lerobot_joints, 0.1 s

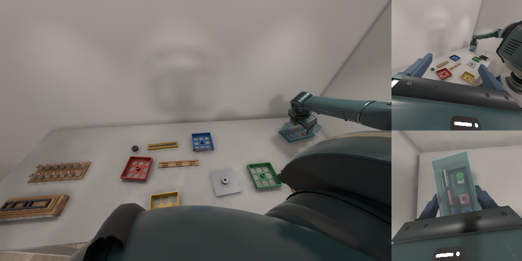R joints 38 85 -62 73 -124 67 100, 330 -738 60, -8 -56 -82, -99 15 -1, 80. L joints -9 42 47 115 -46 90 -53, 318 331 331, 32 -95 -7, -95 -32 -7, 110. Torso joints 383. Base. Head -25 45. Camera 103 -35 534, 64 -30 -71, -42 -91 0
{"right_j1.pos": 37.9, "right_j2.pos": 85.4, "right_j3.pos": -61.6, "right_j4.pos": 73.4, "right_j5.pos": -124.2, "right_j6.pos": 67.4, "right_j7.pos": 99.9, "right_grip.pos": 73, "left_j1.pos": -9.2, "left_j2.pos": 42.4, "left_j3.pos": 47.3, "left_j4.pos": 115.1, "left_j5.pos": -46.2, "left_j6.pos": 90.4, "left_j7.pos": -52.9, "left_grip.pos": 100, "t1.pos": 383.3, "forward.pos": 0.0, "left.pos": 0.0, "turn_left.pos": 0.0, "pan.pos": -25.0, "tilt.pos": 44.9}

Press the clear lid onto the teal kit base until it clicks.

{"right_j1.pos": 37.1, "right_j2.pos": 84.4, "right_j3.pos": -62.0, "right_j4.pos": 72.2, "right_j5.pos": -124.7, "right_j6.pos": 66.2, "right_j7.pos": 100.5, "right_grip.pos": 67, "left_j1.pos": -9.2, "left_j2.pos": 42.3, "left_j3.pos": 47.3, "left_j4.pos": 115.1, "left_j5.pos": -46.2, "left_j6.pos": 90.4, "left_j7.pos": -53.0, "left_grip.pos": 100, "t1.pos": 383.3, "forward.pos": 0.0, "left.pos": 0.0, "turn_left.pos": 0.0, "pan.pos": -25.0, "tilt.pos": 44.9}
